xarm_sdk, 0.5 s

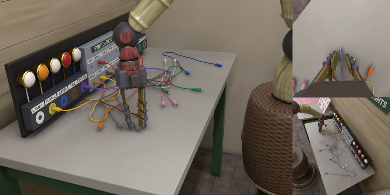R 516 323 827, -10 10 -99, 71 70 0, 30. Base. Camera 127 1161 1331, 35 -84 -42, -93 -37 -4
arm.set_servo_cartesian([516.3, 323.3, 827.3, 180.0, -8.0, 134.7])
arm.set_gripper_position(191)
base.move(0.0, 0.0, 0.0)

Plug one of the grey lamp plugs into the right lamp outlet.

arm.set_servo_cartesian([515.7, 323.5, 820.4, 179.9, -7.7, 134.7])
arm.set_gripper_position(42)
base.move(0.1, 0.0, 0.0)
